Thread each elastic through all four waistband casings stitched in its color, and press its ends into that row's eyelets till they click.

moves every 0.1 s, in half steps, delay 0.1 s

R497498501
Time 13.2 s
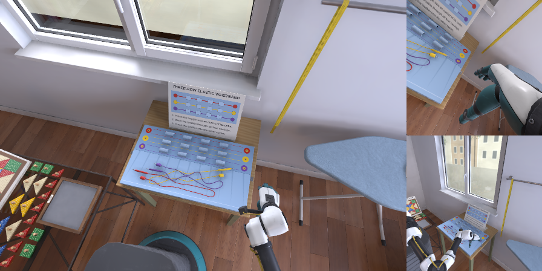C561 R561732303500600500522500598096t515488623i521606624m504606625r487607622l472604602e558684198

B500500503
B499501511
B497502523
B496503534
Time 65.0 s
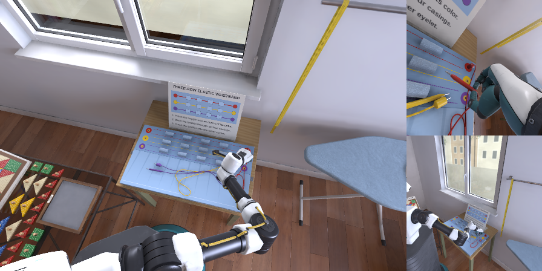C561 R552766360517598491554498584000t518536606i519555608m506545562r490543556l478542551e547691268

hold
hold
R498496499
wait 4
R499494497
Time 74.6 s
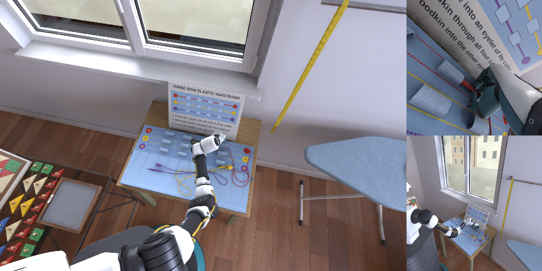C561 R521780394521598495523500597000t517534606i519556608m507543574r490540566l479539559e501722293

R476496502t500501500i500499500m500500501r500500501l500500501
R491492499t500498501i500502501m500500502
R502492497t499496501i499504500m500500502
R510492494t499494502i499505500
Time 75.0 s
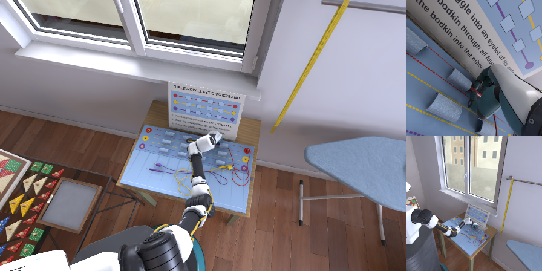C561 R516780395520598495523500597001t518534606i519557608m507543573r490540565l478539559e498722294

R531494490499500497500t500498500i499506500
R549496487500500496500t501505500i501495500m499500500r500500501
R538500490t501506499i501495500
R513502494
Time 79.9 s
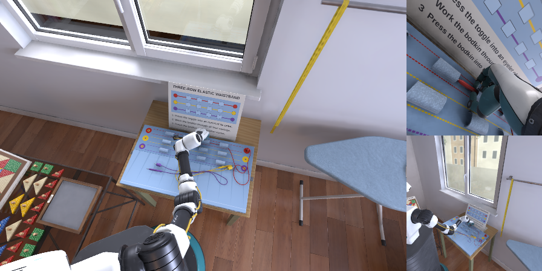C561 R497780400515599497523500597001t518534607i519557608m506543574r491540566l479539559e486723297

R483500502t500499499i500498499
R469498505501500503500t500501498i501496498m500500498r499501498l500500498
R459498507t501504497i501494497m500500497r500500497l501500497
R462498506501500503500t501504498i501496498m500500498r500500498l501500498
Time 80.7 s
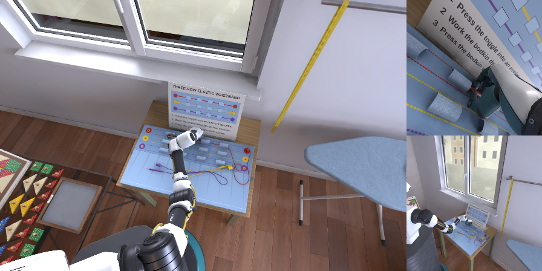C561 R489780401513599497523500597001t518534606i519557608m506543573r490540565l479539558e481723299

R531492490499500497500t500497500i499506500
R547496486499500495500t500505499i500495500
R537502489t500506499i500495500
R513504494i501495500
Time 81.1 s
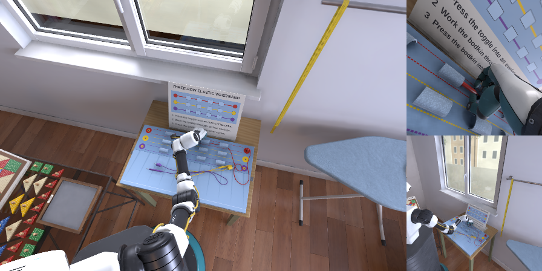C561 R495780400515599497523500597006t517531607i518561608m506543574r490540566l478539559e484723298

R499498497t500503500i501495500
hold
R499498497i500496500
R497500498t500503500i499500500
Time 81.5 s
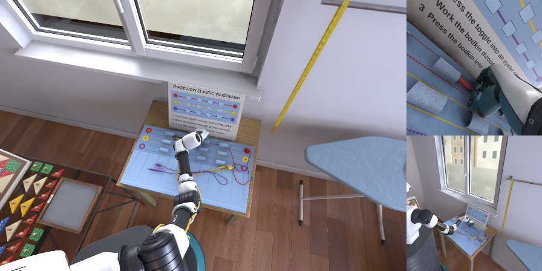C561 R497780399515599497523500597000t518537607i519553608m506543574r490540566l478539559e485723297

R480500502501500503500t500500499i500498499
R459498507t500503498i501495498m500501498r500500498l501500499
R448498509501500503500t501505496i502493496m500500497r500500497l501500497
R450498510501500503500i501494497r500500498l501500498
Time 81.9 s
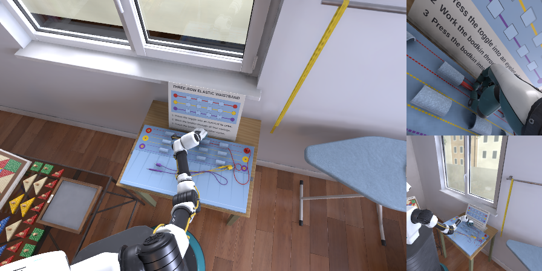C561 R492781401514599497523500597000t518537606i519551607m506543573r490540565l479539559e481723299

R469496505501500503500t500503498i500499498
R489494498t500497500i499506500m500500502r500500502l500500502
R499492497t500494501i498512501
R504490498t500493501i498512501m500500502
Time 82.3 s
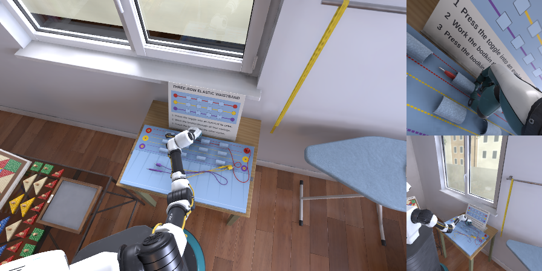C561 R486781402512599497523500597000t518537605i519553607m506543571r490540564l479539557e479722300

R504492498i499507501m500500502r500500501l500500501
R505494496
hold
hold
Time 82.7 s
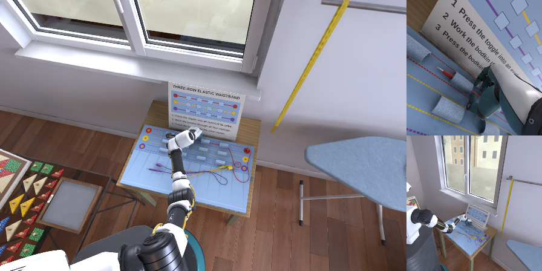C561 R487780402512599497523500597008t518530606i518564608m506543574r490540566l479539559e479723299

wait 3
R499496497
hold
hold
R502496497
R507496495 B500500502
R513496494500502500500 B500500505
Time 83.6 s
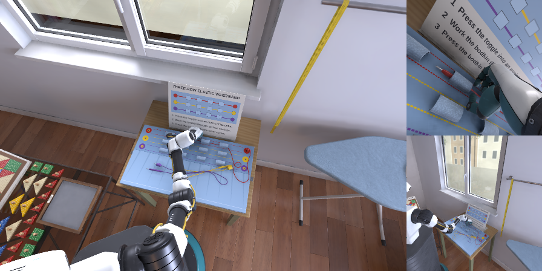C561 R488780401512599497523500597008t518530606i518564608m506543574r490540566l479539559e480723299

R518496492500504500500 B500500508
R525496489500506500500 B500500511
R531496486500506500500 B500500514
R536496486500506500500 B500500515
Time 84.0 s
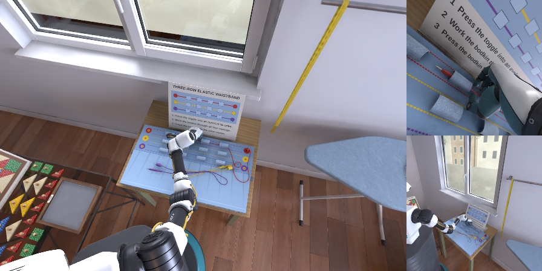C561 R488780401512599497524500597008t518530606i518564608m506543574r490540566l479539559e481723299

R541496485501506498500 B500500517
R545494482501508498500 B500500519
R549496480500508500500 B500500521
R552496482500508500500 B500500521
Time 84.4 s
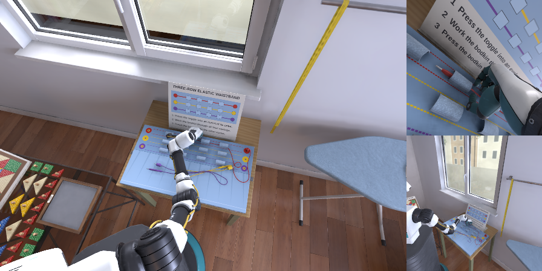C561 R488780401513599497523500597008t518530606i518564608m506543574r490540566l479539559e484724299

R553496480500510500500 B500500522
R553496480500510500500 B500500523
R553496480500510500500 B500500523
R553496480500510500500 B500500523
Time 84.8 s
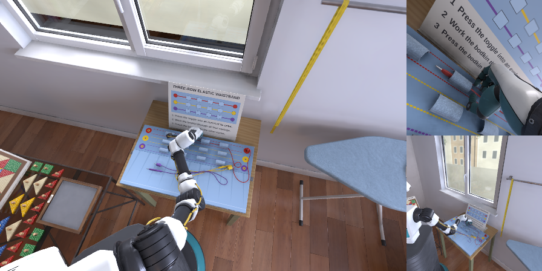C561 R488780401512599497523500597008t518530606i518564608m506543574r490540566l479539559e488724299

R553496480500508500500 B500500522
R550496481500508500500 B500500521
R548496481500508500500 B500500520
R544496484500508500500 B500500519
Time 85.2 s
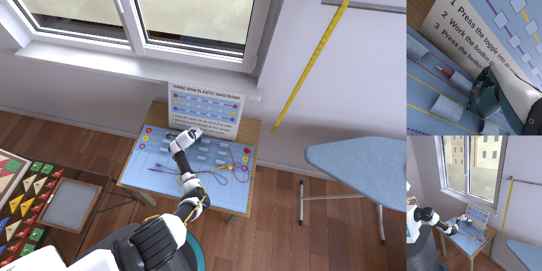C561 R488780401512599497523500597008t518530606i518564608m506543574r490540566l479539559e493724300

R540496486500506500500 B500500517
R534496485500506500500 B500500514
R529496486500506500500 B500500512
R524496491 B500500510
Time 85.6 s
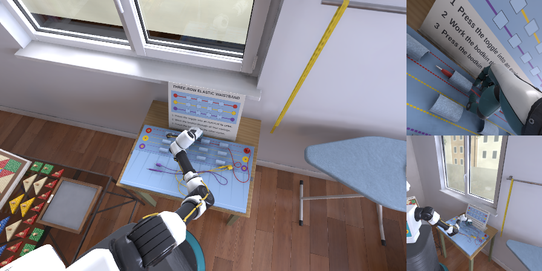C561 R488780401512599497524500597008t518530606i518564608m506543574r490540566l479539559e497722301

R517496494500502500500 B500500508
R510496494500502500500 B500500505
R505496496
hold
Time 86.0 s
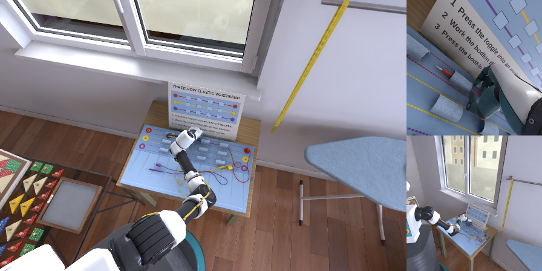C561 R488780401512599497523500597008t518530606i518564608m506543574r490540566l479539559e499721301

hold
R499476497
R494456499
R466460506501500503500
R433478512501500505500
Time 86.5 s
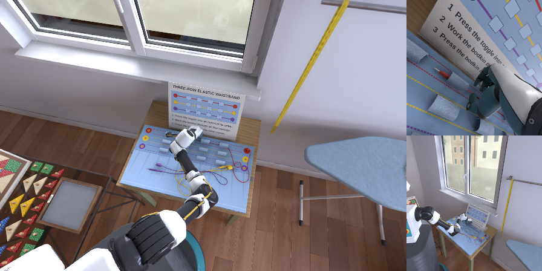C561 R487774402512599497523500597008t518530606i518564608m506543574r490540566l479539559e500720302

R414492517501498505500
R417506517501500505500
R448524509
R486536501t500505500i500495500
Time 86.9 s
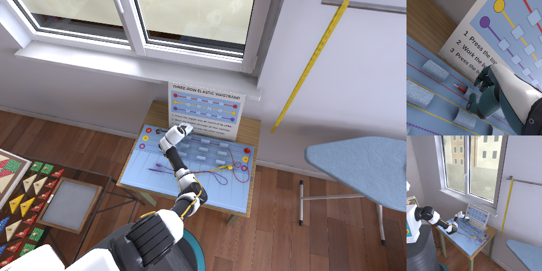C561 R470775405508600498523500597008t518530606i518564608m506543574r490540566l479539559e485724305

R504530498
R504518498i501495500
R499504497i501496500
Ri500497500
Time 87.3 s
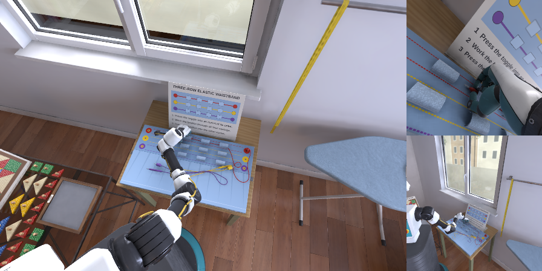C561 R470781406508600498523500597001t518535606i519559608m506543574r490540566l479539559e483724305

Rt500502500
R499500497t500499499i500499499m500501499
R486498501t500501498i500497498m500500498r500501498l500500498
R471498506501500503500t501504497i501495497m500500497r500500497
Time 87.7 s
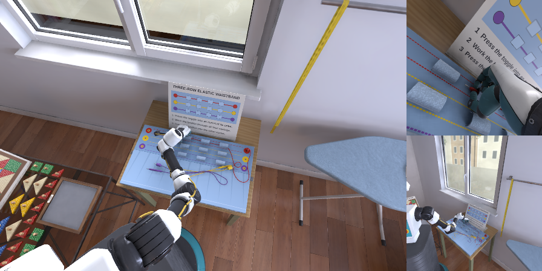C561 R470781405508600499523500597000t518535607i518557608m506543574r490540566l479539559e483724305

R462496510m500500497l501500497
R463496509501498503500t500503499i500497499m500500498r500500498
R476494505t500501500i500499500m500500501r500500501l500500501
R493492500t500498500i500501500m500500502
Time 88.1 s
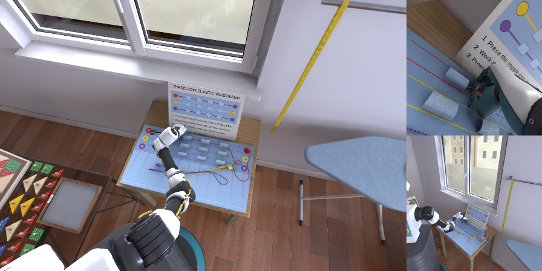C561 R463781407506600499523500597000t518535605i519556607m507543571r491540563l479539556e477724306

R504492498t500496500i500504499
R512490495t500495501i500505499
R534492489499500497500t500497500i499505500
R550496485t500504501i500497502m500500502r499500502l500500502
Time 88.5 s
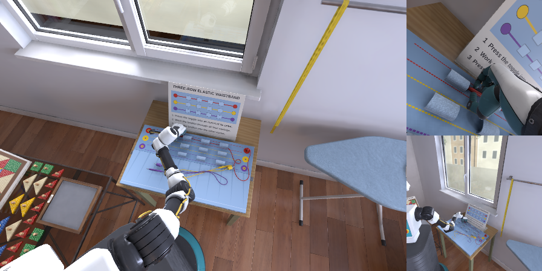C561 R463780407506600499522500597005t518532606i519559606m507543573r491540564l479539558e477724306

R539500488499502497500i500497501
R515500495i501496501r500500501
R499500497t500503500i500498500
R496502500
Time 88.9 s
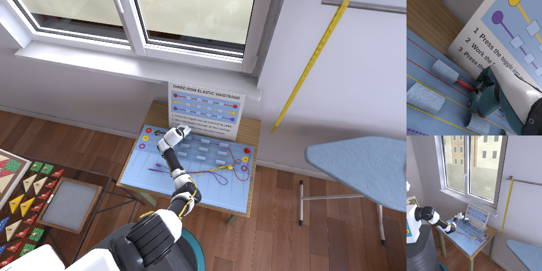C561 R470780406507600498523500597001t518535607i519558608m507543574r490540566l478539560e483724305

R483500502t500498499i500499499
R469498505501498503500t500500498i500497498m500500498r500500499l501500498
R461498508t501503497i501495497m500500497r500500497l501500497
R464496507501500503500t500503499i500497499r500500498l501500498
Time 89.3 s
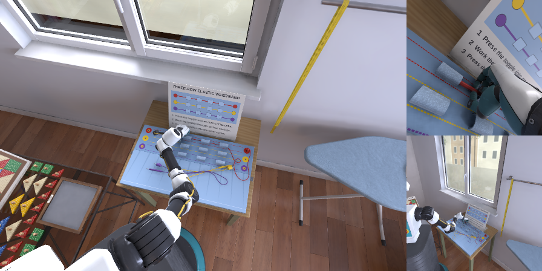C561 R467781407507600498523500597001t518534606i519557607m507543574r490540566l479539560e480724306

R476494502t500501500i500499500m500500501r500500501l500500501
R492492498t500498501i500502500m500500502
R502492497t500496501i500504500m500500502
R512492495t500495502i500505500l500500501
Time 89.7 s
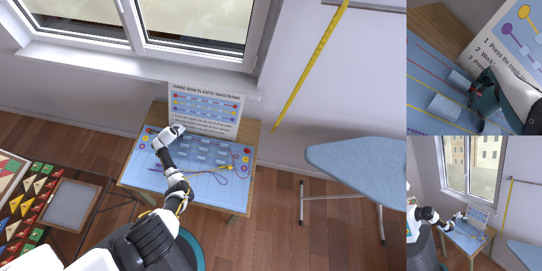C561 R462780408505600499523500597000t518535606i519556607m507543573r490540565l479539559e476724307

R533494491499500497500t500498500i499505500
R549496487500500496500t500505500i500496501
R539500488i500496501
R515502495i501495500
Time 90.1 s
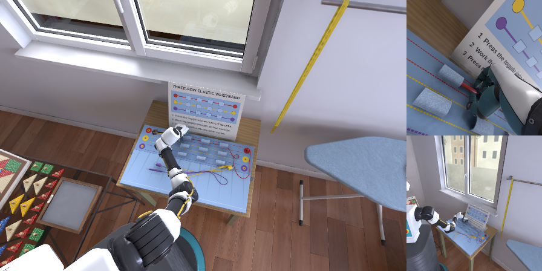C561 R470780406507600499523500597003t518533607i518559608m507543574r490540566l479539560e483724305

Rt500503500i501495500
Ri500495500
Ri500495500
R497500498t499502499i500495499
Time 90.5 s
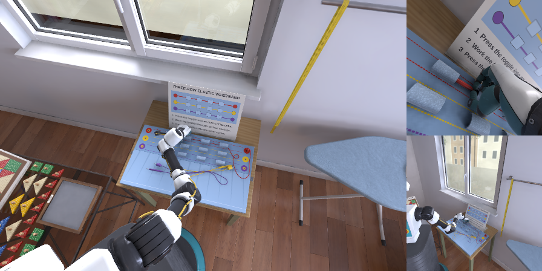C561 R470781406507600499523500597000t518537607i519554608m507543574r490540566l479539560e483724305

R478500501t500504500i501495499
R459498507499500502500t500500499i501498499
R448498509500500504500t500503498i501497498l500500499
R451498509t500505497i501496497m499500499r500500499
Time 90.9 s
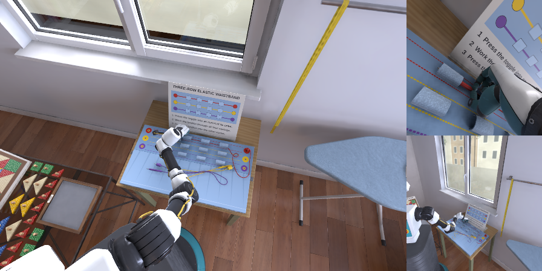C561 R466780407507600499523500597000t518537607i519551608m507543574r490540566l479539560e479724306

R470496504501500503500t500502498i500500499
R488494500t499497501i498507500m499500500r499500500
R501492498t499493501i498512500m500500501r500500501l500500501
R504490498t499493501i498511500
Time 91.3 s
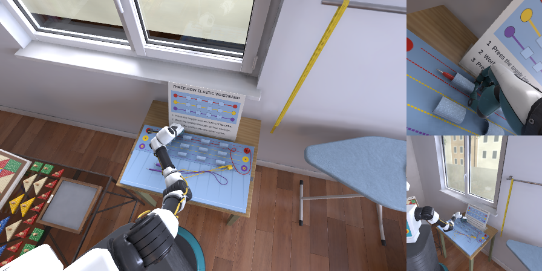C561 R459781408504600499523500597000t518536607i519555607m506543573r490540565l478539559e474724307

R504492498501500498500
R504494498t500499499
hold
R502496497
